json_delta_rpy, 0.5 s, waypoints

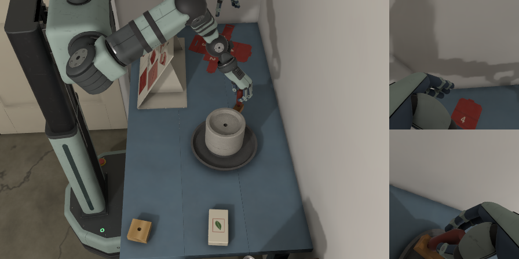R 518 -99 169, 0 0 -100, 74 -68 -1, 18, tips 13 24 104, 18 53 105, 4 54 106, -11 47 102. L 529 203 296, 9 -30 -95, -85 -52 9, 81, tips 13 11 103, 17 -89 104, 3 -90 105, -11 -90 102. Base. Camera 220 -1005 1167, 9 61 -78, 99 -16 0

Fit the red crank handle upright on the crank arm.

{"right": {"position": {"x": -0.2, "y": -1.7, "z": -1.3}, "grip": 0.03, "thumb": {"thumb_x": 0.4, "thumb_y": 4.5, "thumb_z": -0.8}, "index": {"index_x": -0.2, "index_y": -2.8, "index_z": -0.3}, "middle": {"middle_x": 0.2, "middle_y": -2.5, "middle_z": -0.6}, "ring": {"ring_x": 0.0, "ring_y": -0.1, "ring_z": 0.0}}, "left": {"position": {"x": 0.1, "y": 0.1, "z": -0.1}, "thumb": {"thumb_x": -0.6, "thumb_y": 0.2, "thumb_z": 0.3}, "index": {"index_x": 0.0, "index_y": -0.1, "index_z": 0.0}, "middle": {"middle_x": -0.5, "middle_y": 0.4, "middle_z": -0.2}}}
